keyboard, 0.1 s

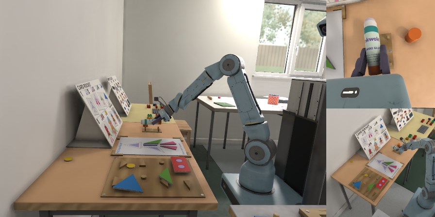R -37 294 1141, -79 61 -7, -14 -7 99, 28. Base. Camera 349, 1 19 98, 100 -6 0

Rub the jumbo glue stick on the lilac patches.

> d2 r7 s17 i8 q7 x28
